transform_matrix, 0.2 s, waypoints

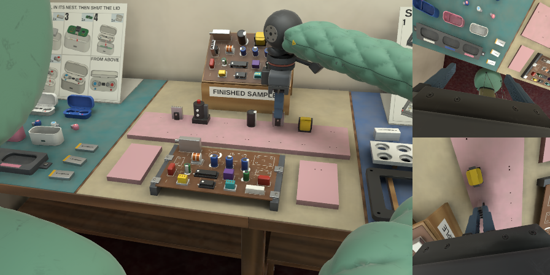R 854 -268 878, 0 0 -100, -99 12 0, 9. L 680 293 1086, 0 0 -100, 0 -100 0, 110. Camera -57 -213 1350, 85 12 -52, 12 -99 -4
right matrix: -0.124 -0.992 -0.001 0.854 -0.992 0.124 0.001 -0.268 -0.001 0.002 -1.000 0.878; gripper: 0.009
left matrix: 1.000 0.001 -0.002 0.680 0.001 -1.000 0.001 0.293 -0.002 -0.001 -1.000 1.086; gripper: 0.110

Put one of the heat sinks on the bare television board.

right matrix: -0.124 -0.992 0.000 0.835 -0.992 0.124 0.001 -0.264 -0.001 0.000 -1.000 0.893; gripper: 0.000
